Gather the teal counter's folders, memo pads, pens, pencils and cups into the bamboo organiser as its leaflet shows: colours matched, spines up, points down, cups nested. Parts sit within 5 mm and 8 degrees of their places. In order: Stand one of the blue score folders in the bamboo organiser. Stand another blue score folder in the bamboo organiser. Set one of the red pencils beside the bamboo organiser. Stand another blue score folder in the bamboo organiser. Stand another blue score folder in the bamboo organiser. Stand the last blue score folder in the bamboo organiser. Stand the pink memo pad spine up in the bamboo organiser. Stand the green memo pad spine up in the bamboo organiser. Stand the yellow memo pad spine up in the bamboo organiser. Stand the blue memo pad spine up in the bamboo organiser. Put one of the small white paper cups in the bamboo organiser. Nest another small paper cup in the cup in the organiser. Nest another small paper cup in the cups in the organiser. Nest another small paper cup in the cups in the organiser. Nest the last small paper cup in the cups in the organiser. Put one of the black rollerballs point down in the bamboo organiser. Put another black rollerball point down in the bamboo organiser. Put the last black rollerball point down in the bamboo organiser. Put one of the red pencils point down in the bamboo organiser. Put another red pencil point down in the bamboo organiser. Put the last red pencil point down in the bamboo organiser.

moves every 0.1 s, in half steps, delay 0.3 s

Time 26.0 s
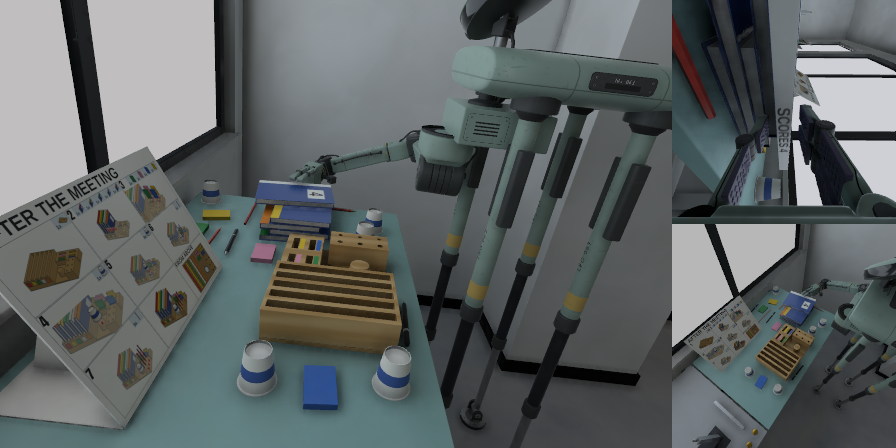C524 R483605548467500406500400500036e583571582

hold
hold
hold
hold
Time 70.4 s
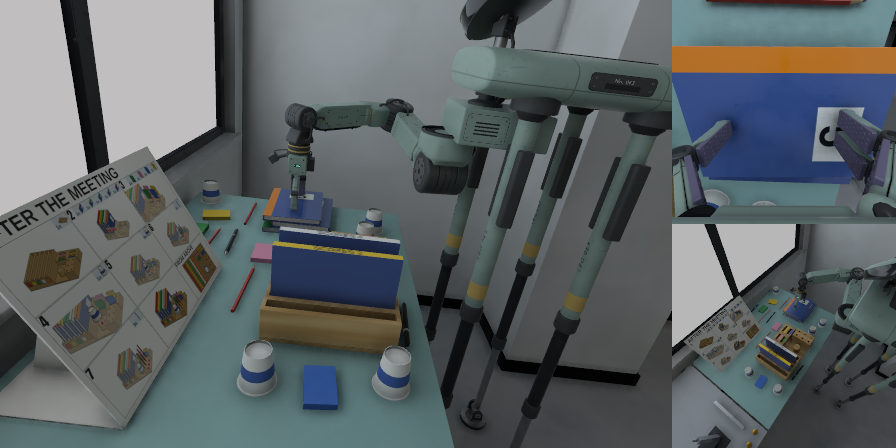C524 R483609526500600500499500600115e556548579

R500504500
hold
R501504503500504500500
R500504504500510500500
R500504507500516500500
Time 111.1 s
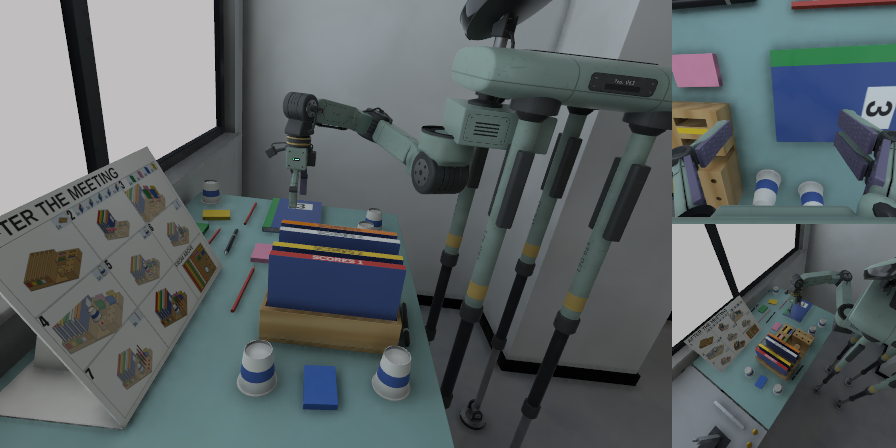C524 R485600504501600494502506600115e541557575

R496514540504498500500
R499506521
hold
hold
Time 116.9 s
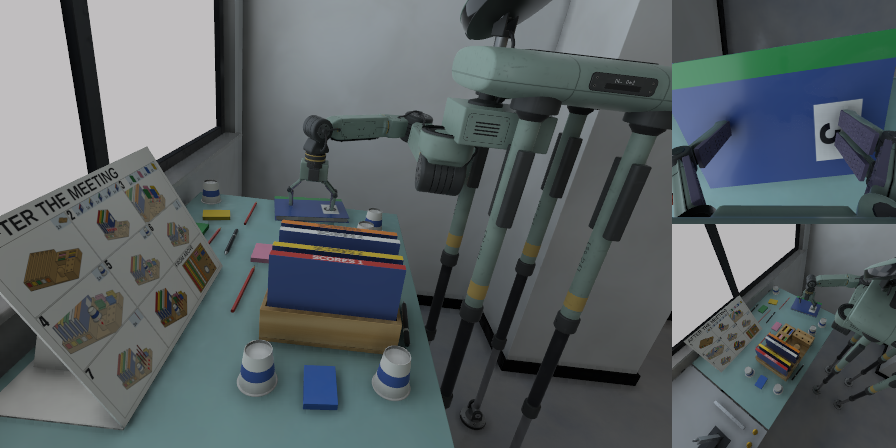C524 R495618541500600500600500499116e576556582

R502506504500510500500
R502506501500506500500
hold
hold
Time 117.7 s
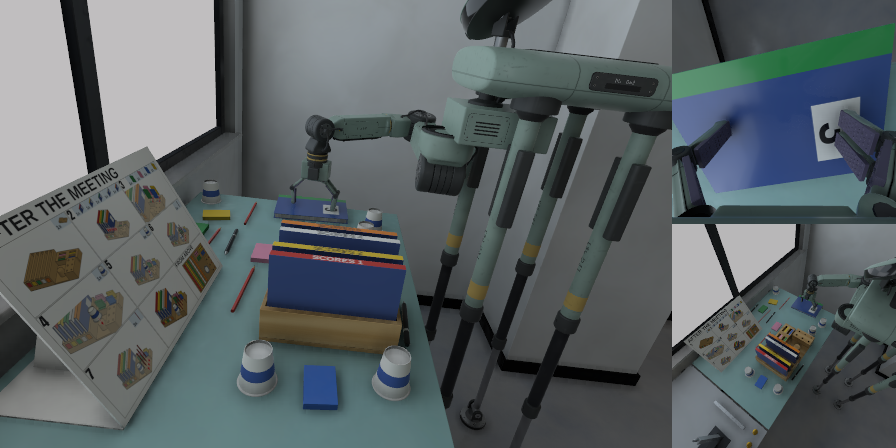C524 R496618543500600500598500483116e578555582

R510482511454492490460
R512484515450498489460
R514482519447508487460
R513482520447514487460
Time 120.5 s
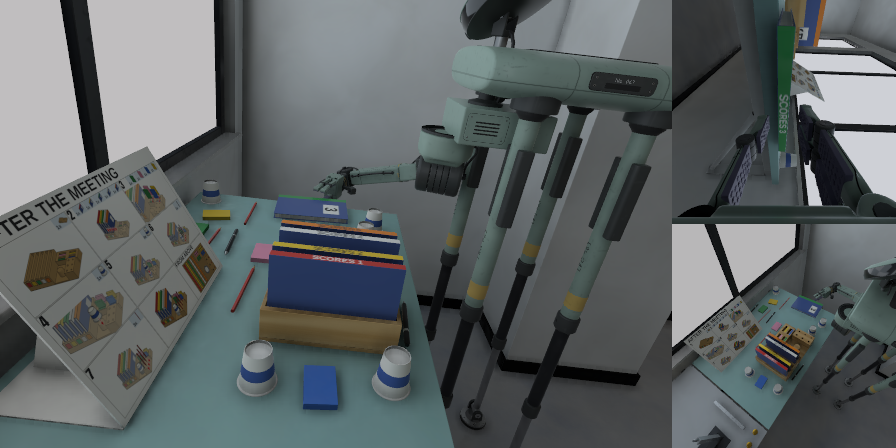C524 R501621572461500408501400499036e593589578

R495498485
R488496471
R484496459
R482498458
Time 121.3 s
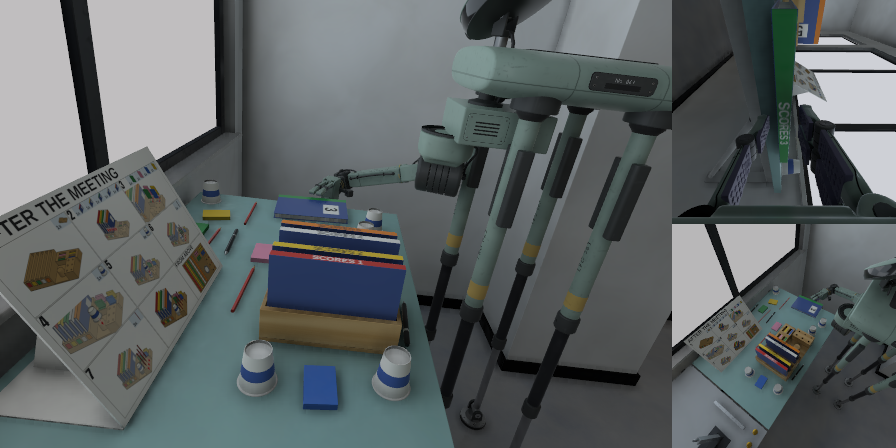C524 R498621564461500408500400500036e595589578

hold
R500500500500500500472
hold
hold
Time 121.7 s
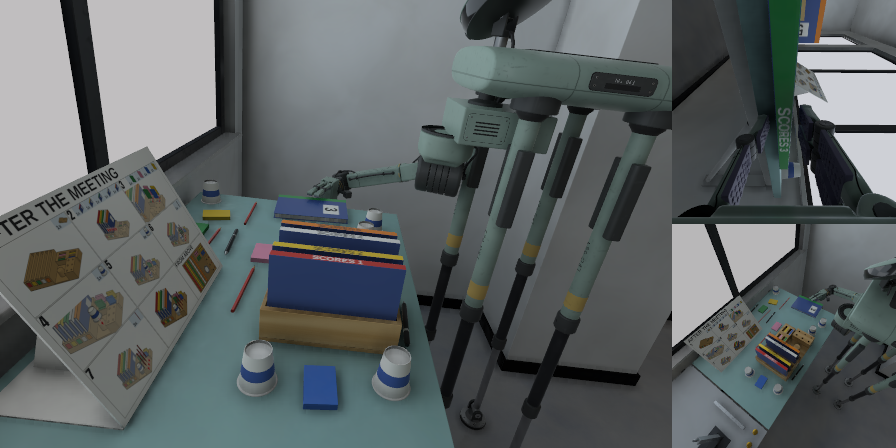C524 R497621561461500408500400500036e595588578

hold
hold
hold
hold
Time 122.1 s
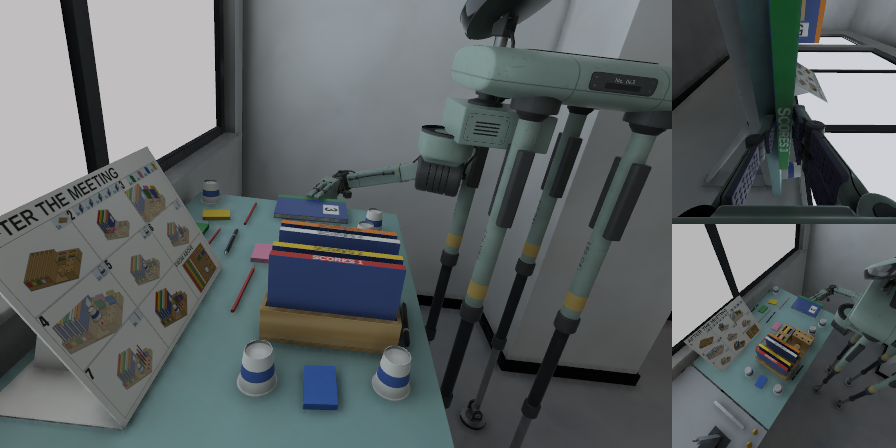C524 R497621561461500408500400500016e595588578

hold
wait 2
R498482499501498503500
R497462493503496507500
R493436477505488518500
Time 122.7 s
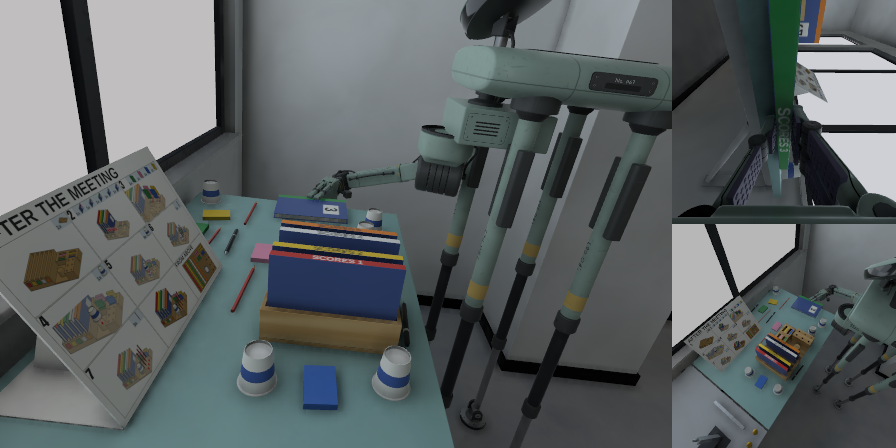C524 R497621561461500408500400500015e595588578

R490422460506478528500
R486414441507470533500
R485416426509468534500
R485424416507466533500
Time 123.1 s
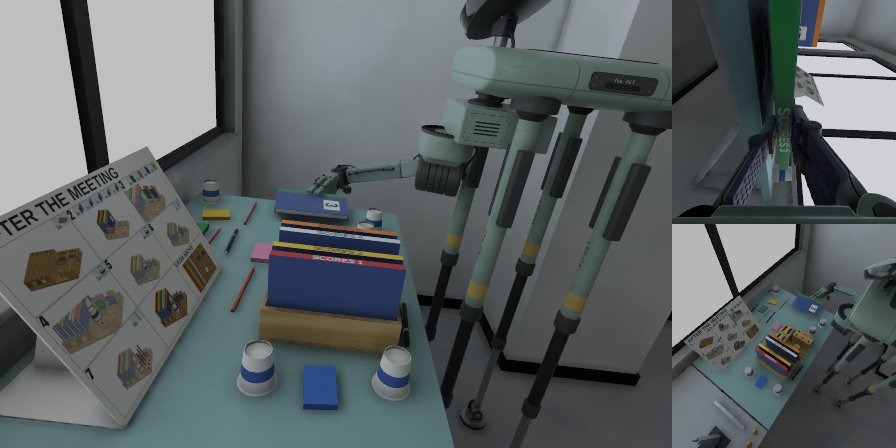C524 R496614559464501407506400497015e595585579

R485428412508464531500
R487434409508464529500
R491436406507464530500
R492440405507462533500
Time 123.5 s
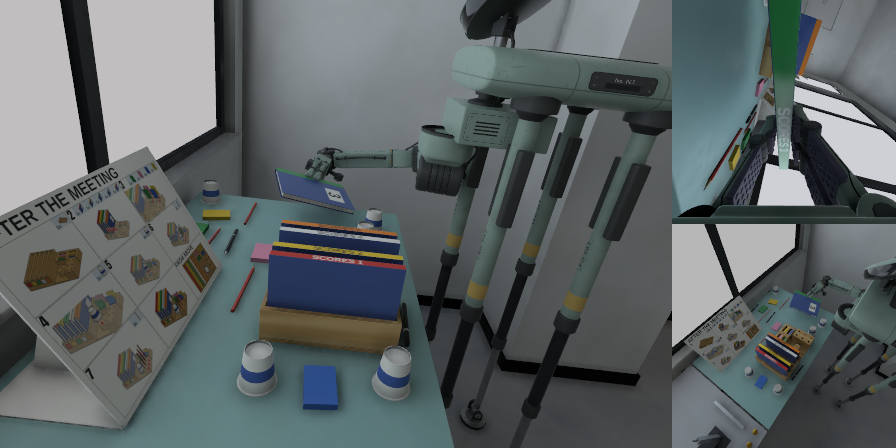C524 R493596545487502401531405494015e587580581

R493442407509460534500
R494440406508458536500
R496440407505460537500
R498442406503460540500
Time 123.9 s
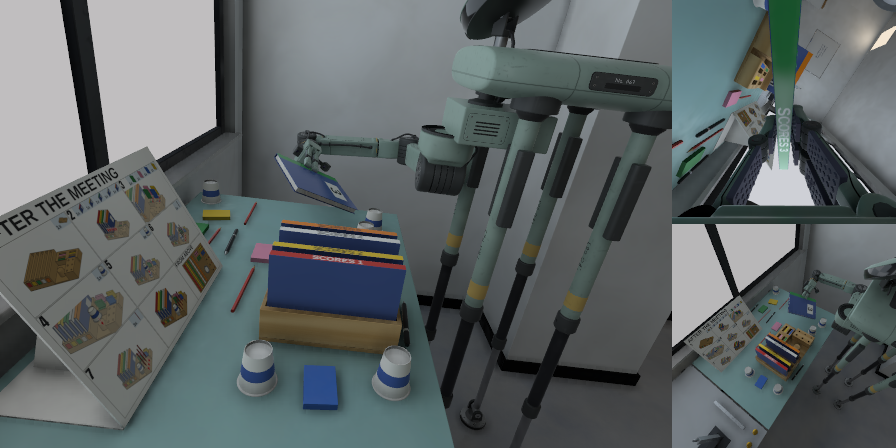C524 R491583525513509401552415499015e573575582

R498442406502460542500
R500444407499460542500
R503446407496462543500e407480464
R504448405491462544500
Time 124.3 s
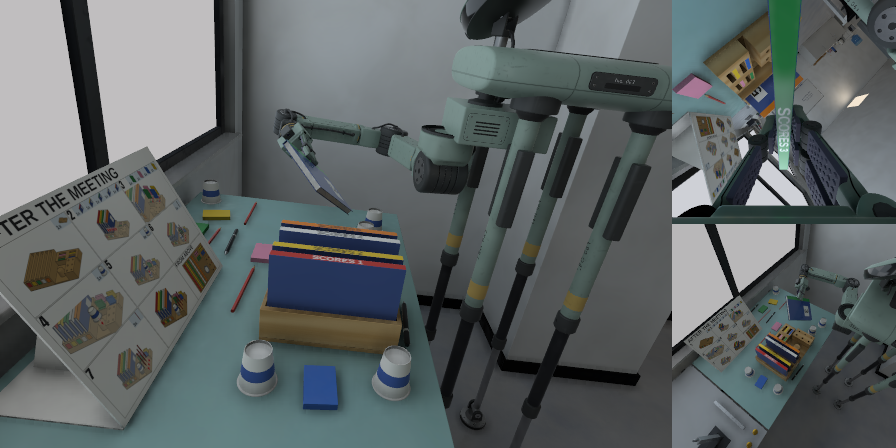C524 R490571505538522410572432514015e554568580

R505448403488464545500
R506452406486468544500
R507452407485470545500
R507454407484470547500
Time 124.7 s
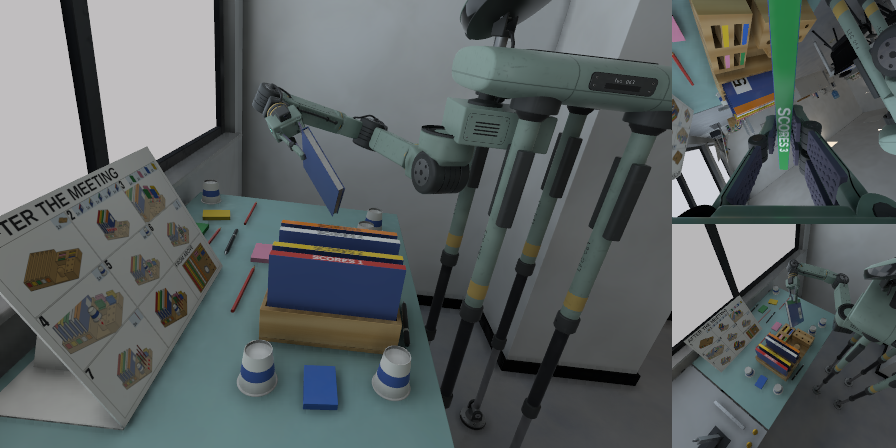C524 R490559485553536423583459538015e534563573

R506454409485468545500
R506452409488468545500
R504450408492466545500
R503450410495464544500
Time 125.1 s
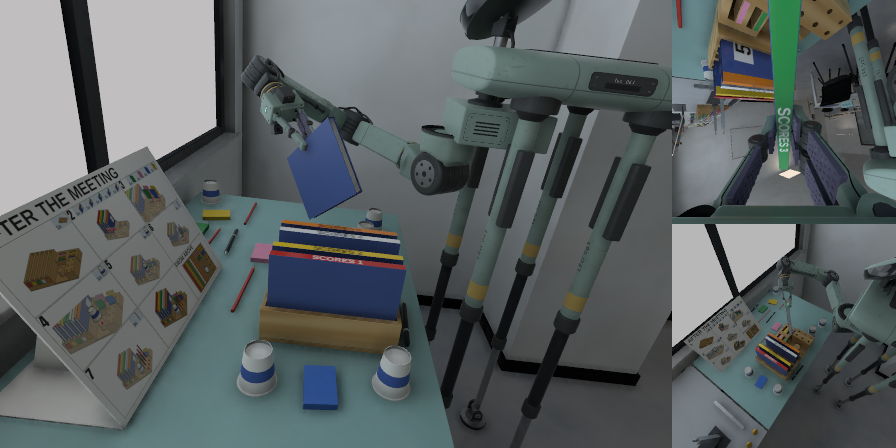C524 R492549465556549433579492560015e519557562

R502450408500462545500
R503456410505462541500
R508464410508460539500
R514484412515460536500
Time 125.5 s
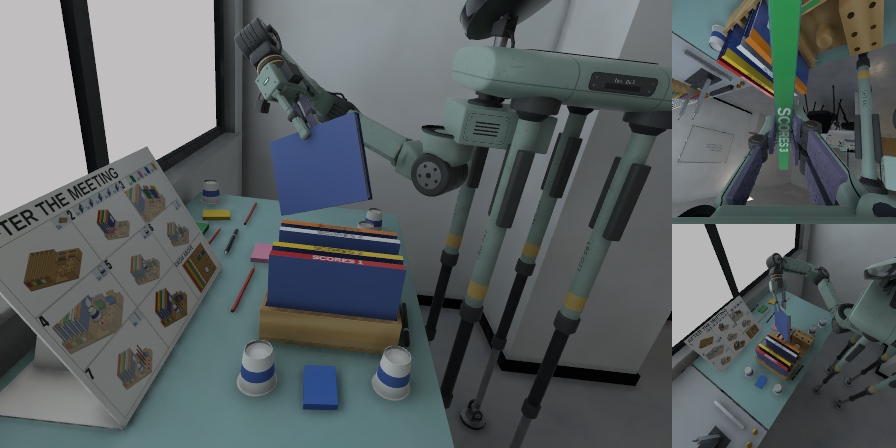C524 R493539446554564445559519579015e505545544

R521506411519460534500
R532538416523466527500
R540568431524476518500
R541588450522486507500
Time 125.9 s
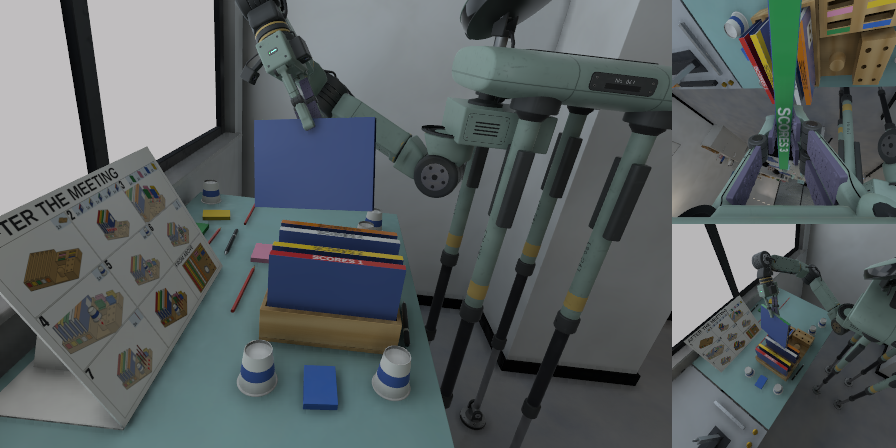C524 R494532427546581465526526593015e498530519

R542594465519494500500
R541592477517498496500e483530475
R537584483512500496500e483532482
R525562490508502495500
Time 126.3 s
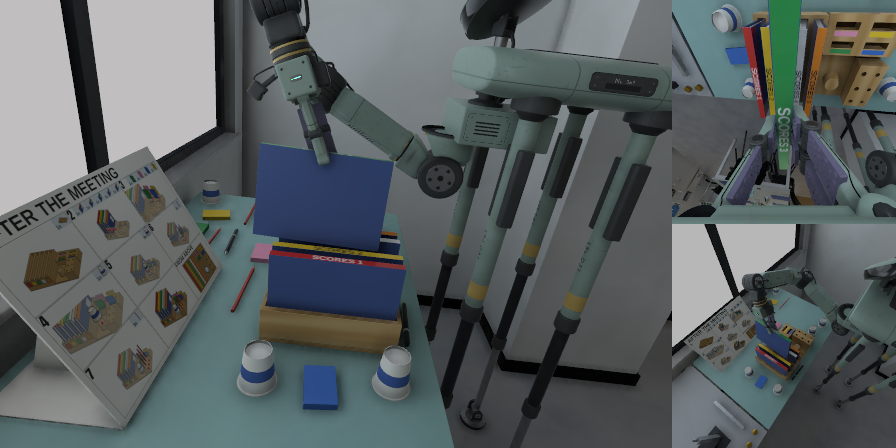C524 R502544412539591488504511599015e496525500

R518542495507502497500
R508518498504502498500
R503506499
hold
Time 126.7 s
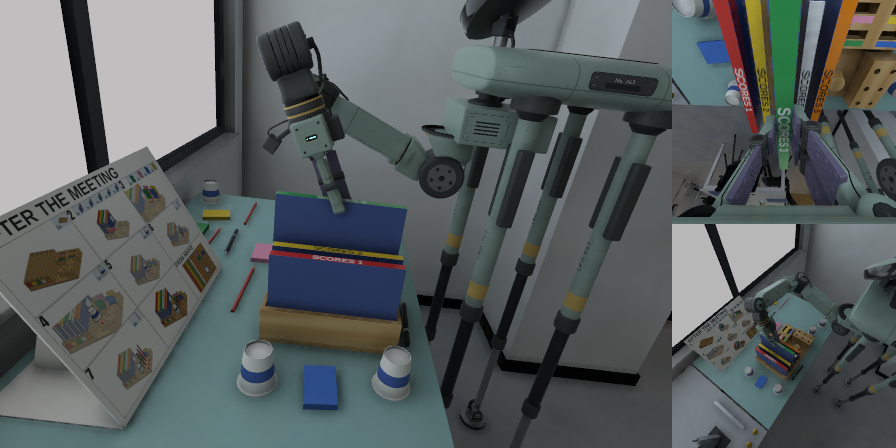C524 R510562408542591497503502600015e493531496

hold
hold
R499502502
R497508501
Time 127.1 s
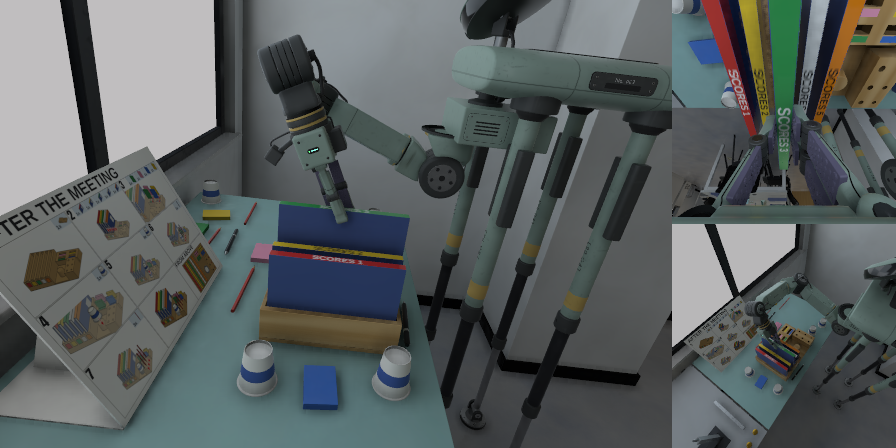C524 R511565407542591498504500600015e492532495

R496510500
R497510498
R498510499
R500512500
R500510500
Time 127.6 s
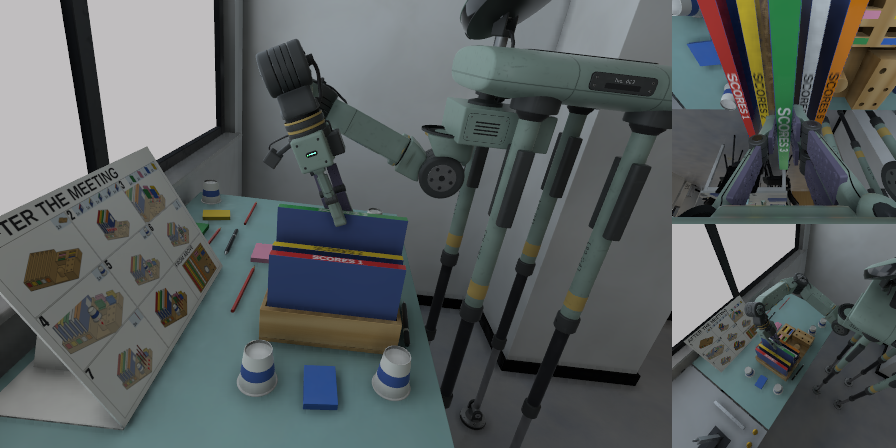C524 R510566407542591498504500600015e492533496

R500510500
R500510500
R500510500
R500510500
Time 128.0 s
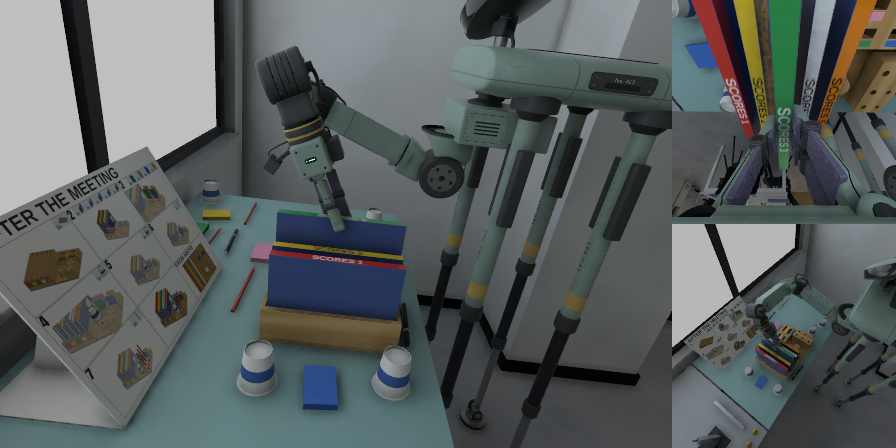C524 R510569407542591498504500600015e492534496

R500510500
R499510502
R499510502
R500512500
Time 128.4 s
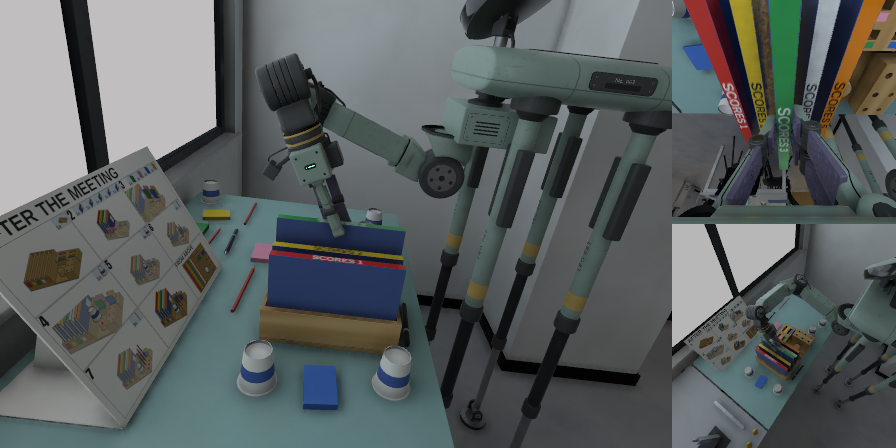C524 R510571407542591499504500600015e491535496

R501512498
R500510500
R500510500
R500510500
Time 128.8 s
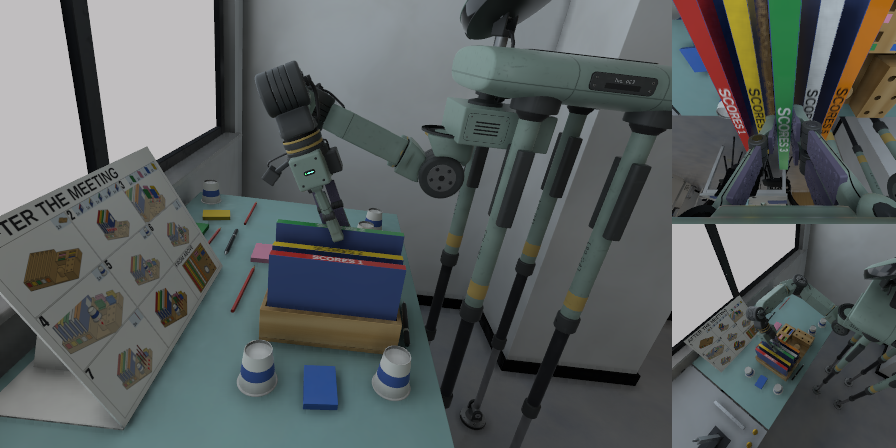C524 R510574407542591498504500600015e491536497

R502510501
R500510500
R500510500
R500510500
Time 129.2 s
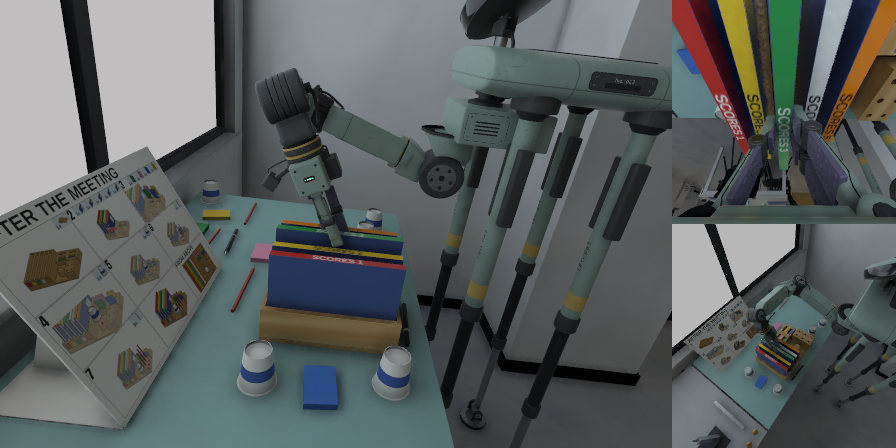C524 R510576407542591499504500600015e491537497

R500510500
R500510500
R500510500500500500510
R499506502500500500504
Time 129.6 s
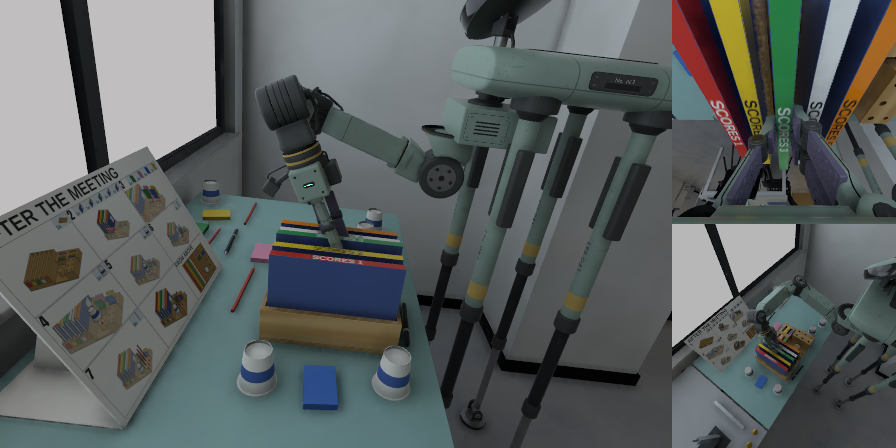C524 R510579407542591498504500600015e490538497

hold
R500498500
hold
hold
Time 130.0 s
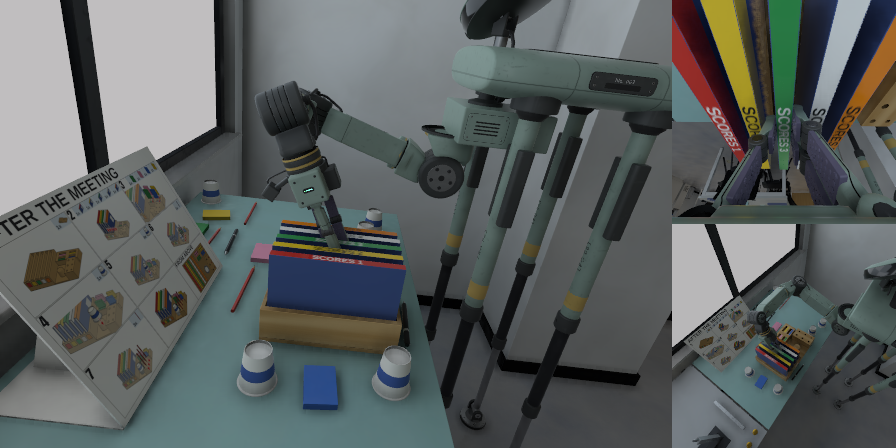C524 R510581407542591498504500600015e490539497

hold
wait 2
R493484500
R484468502498502499500
R475460510495512497500
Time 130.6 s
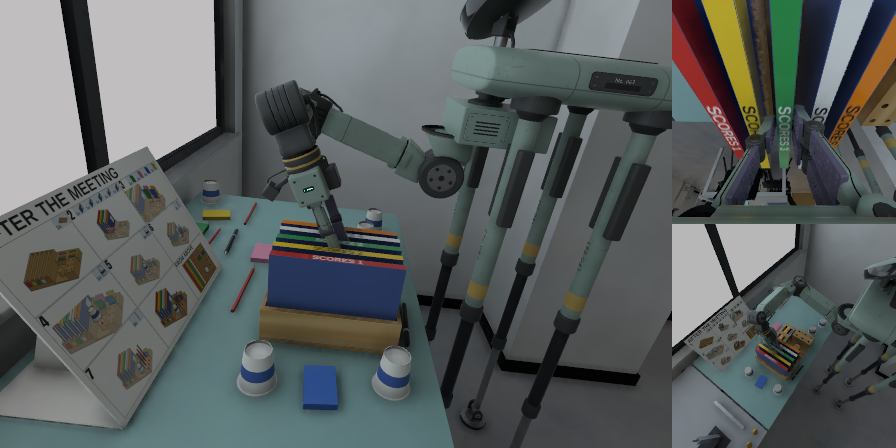C524 R510580407542591498504500600020e490539497

R466462523492524495500
R454468546491538492500
R442476565489548491500
R434488577488554492500
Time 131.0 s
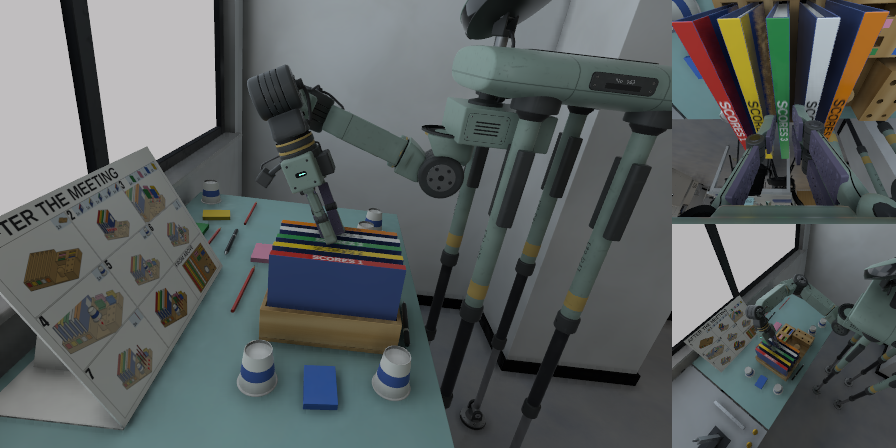C524 R506574409544590494510502599020e491537499

R433500583491558496500e539518625
R438514582494558498500
R444526580498556499540
R452540583501556498540
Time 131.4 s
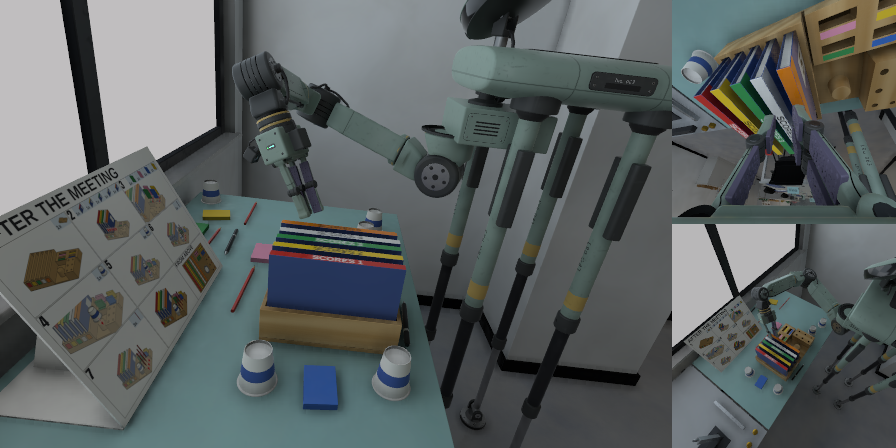C524 R494570422542586471544508589020e495538520

R458552585504556498540
R462562585508556495538
R466566583509552494500
R468570584508550495500
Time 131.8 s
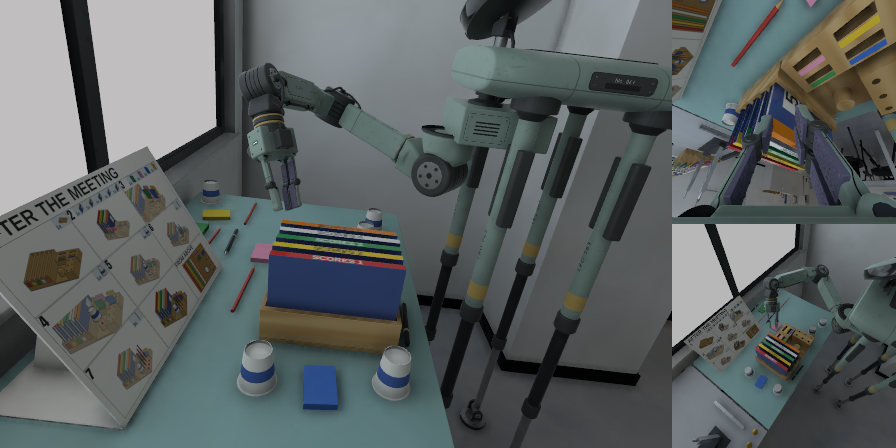C524 R483576440527585455577509563030e506541543

R469568582508550495500e560510555
R472562577507548497500
R474556566505542496500
R482544550504532498500
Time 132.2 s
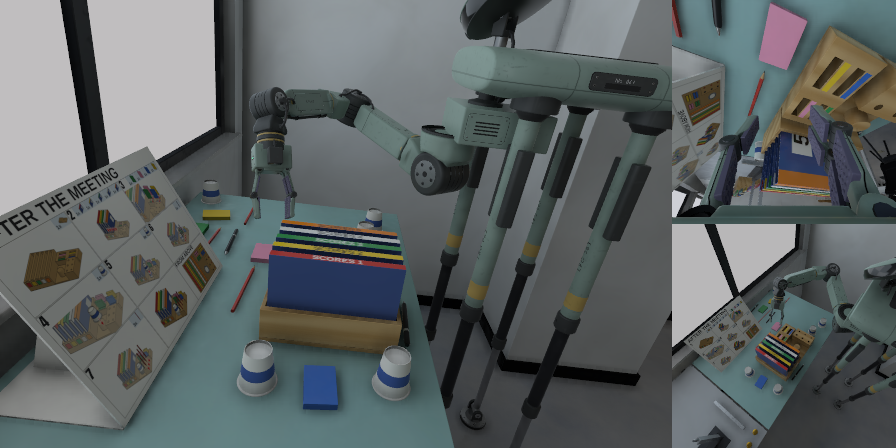C524 R475591457512587452595503530064e519542558

R488528533503520499500
R495514516502510501500
hold
hold
